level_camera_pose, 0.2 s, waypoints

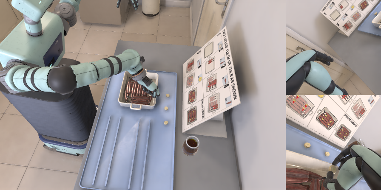R 34 766 556, 3 100 -2, 79 -3 -61, 8, tips 14 24 90, 15 53 92, 5 36 57. L -87 602 1016, 0 100 0, -98 0 20, 81, tips 13 10 103, 18 -89 104, 3 -90 105. Base. Camera 827, 0 81 59, 100 0 0
R509692389503600498579497439008t500500500i500500500m500500500 L478651504500600500402500520081t500500500i500500500m500500500 B500500500

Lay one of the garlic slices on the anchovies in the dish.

R506692401502600499579497439006t500501499i500498499
